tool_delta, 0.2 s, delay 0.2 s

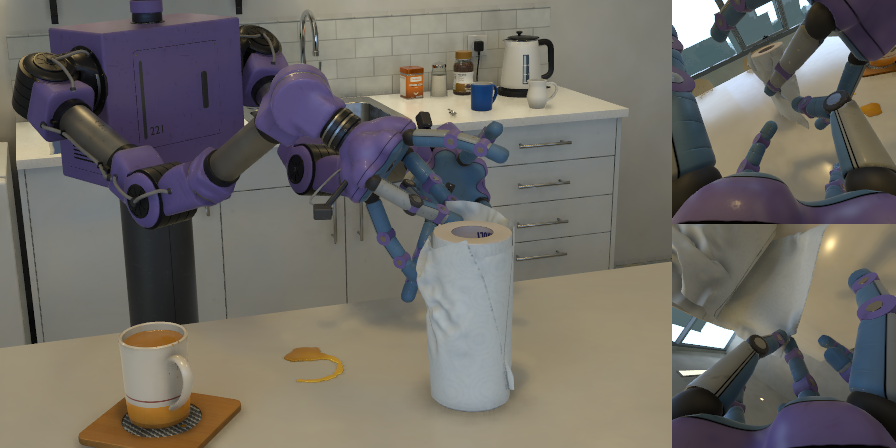R 151 414 1384, 77 57 -30, 44 -12 89, 0, tips 0 -7 181, 115 0 177, 0 10 184, -116 0 177. L 154 441 1451, -7 14 -99, -91 -42 1, 37, tips 0 29 179, 146 0 157, 0 -28 179, -145 0 159. Camera 1633, -1 29 96, 100 2 0

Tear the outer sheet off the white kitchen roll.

R507505497501509500500t500534475i500500500m500449461r500500500 L494502496496498493500t500501501i500500499m500500500r498500499
